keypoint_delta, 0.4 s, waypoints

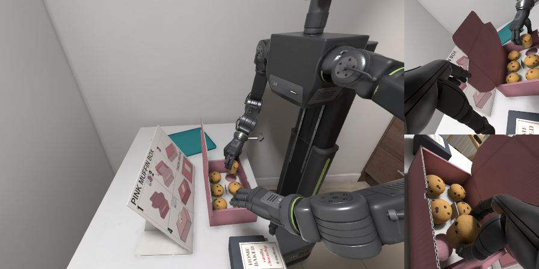R 111 557 618, -15 98 -10, -62 -17 -77, 45, tips 13 11 104, 20 68 105, 6 68 105, -8 36 48, -18 35 44. L 109 396 268, -17 97 20, 62 26 -74, 81, tips 13 10 103, 18 -89 104, 3 -90 105, -11 -90 102, -24 -88 86. Base. Camera 661, -2 54 84, 100 4 0

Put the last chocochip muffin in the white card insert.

R500550504491498489509502511t500507500i500497501m500497499r500499501l500500500 L500500500t500500500r501500500l500500500 B501500500
